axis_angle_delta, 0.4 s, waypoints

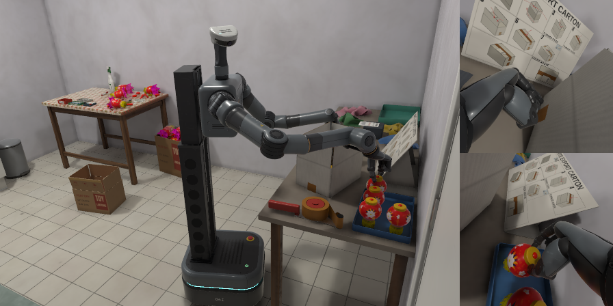R 729 -236 122, 12 -12 -99, 78 63 2, 22, tips 14 18 123, 25 68 125, 6 44 70, -13 40 61. L 662 103 95, -21 -88 -43, -97 12 23, 0, tips 23 -44 81, 24 -47 124, 6 -44 75, -13 -41 67. Base. Camera 325 -1570 820, -15 90 -40, 99 14 -5

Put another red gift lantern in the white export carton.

right position: -0.1 0.0 0.4; gripper: 0.7; thumb: 0.6 2.7 -0.7; index: -0.2 -2.7 -1.0; middle: 0.0 0.0 -0.4; ring: 0.0 0.1 -0.4
left position: 0.0 0.0 0.0; thumb: 0.0 -0.1 0.0; index: 0.0 0.1 0.0; middle: 0.0 0.0 0.0; ring: 0.0 0.0 0.1
base: 0.0 0.0 0.0
